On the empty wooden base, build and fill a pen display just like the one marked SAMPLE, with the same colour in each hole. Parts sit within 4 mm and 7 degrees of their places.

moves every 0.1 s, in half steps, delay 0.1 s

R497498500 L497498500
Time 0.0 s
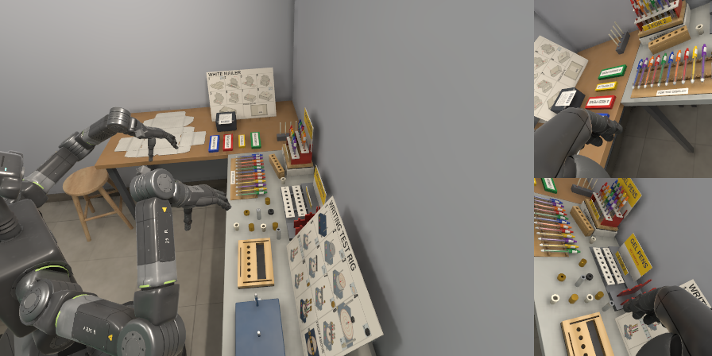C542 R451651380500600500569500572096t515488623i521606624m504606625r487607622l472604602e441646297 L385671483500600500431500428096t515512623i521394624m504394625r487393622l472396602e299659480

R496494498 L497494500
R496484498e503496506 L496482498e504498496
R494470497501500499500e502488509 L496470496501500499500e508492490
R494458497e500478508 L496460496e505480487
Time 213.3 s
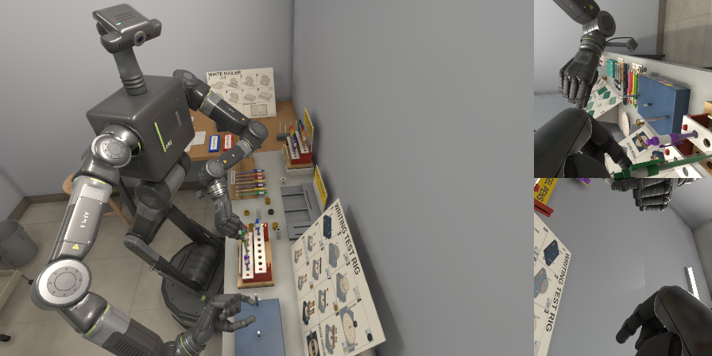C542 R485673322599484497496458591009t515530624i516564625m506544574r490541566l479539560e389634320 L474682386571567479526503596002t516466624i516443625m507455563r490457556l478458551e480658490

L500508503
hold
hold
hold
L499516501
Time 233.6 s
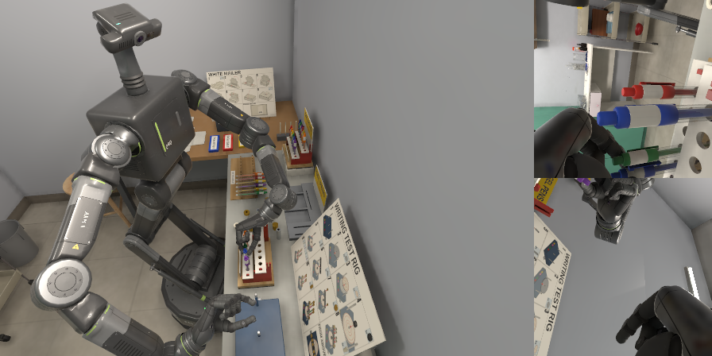C542 R485673322599484497496458591009t515530624i516564625m506544574r490541566l479539560e389634320 L476698380485575435598501479001t516465624i516443625m506455562r490457556l478459551e482644474

hold
Lt500492497i501509497
Lt500497499i500503499
Lt500501500i500499500
Li500498500
Lt500502500i500498500
Lt501502500i500498500
Lt501503500i500497500
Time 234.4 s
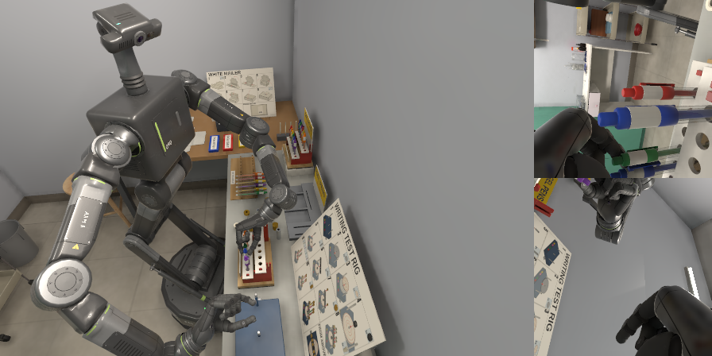C542 R485673322599484497496458591009t515530624i516564625m506544574r490541566l479539560e389634320 L476698380486575436598501479005t515467624i516440626m506455562r490457556l478459551e483644474

Lt500502500i499497500m500500502r500502502l500501502
Lm500501507r500502506l500502505
Lm500501505r500500505l500501504
Lm500503505r500500503
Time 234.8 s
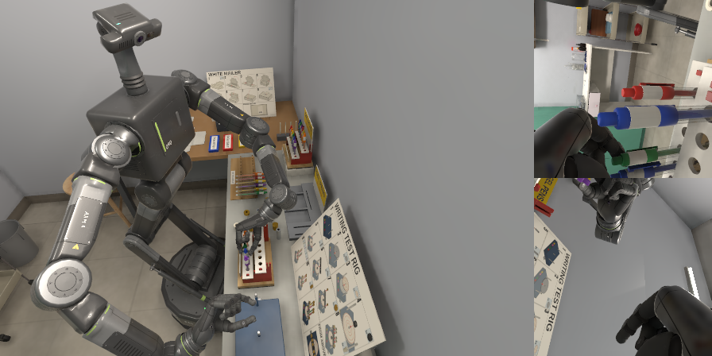C542 R485673322599484497496458591009t515530624i516564625m506544574r490541566l479539560e389634320 L476698380486575436598501479009t515470624i515437626m506456565r490459559l478460553e483644474

Lm500502504r500500502l501500502
Lr500500502
Lm500500502r500500502
Lm500499502r500500502l500500502
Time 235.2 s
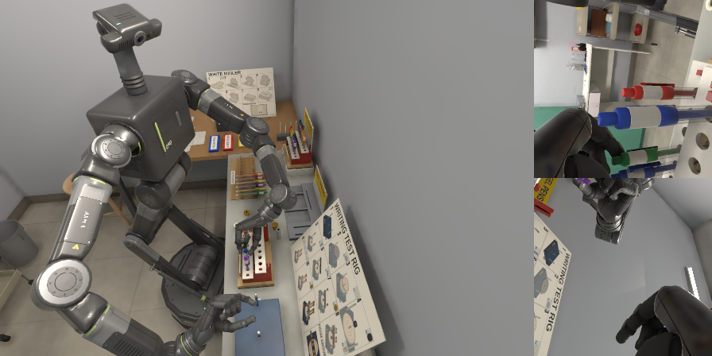C542 R485673322599484497496458591009t515530624i516564625m506544574r490541566l479539560e389634320 L476698380486575436598501479008t515470624i515436626m507458571r490459563l479460557e483644474

L499496501r500500502
L499478501l500500502e508484500
L496458501499498501500m500499501r500501501e515478508
L479446503496492501500m500499501r500501501
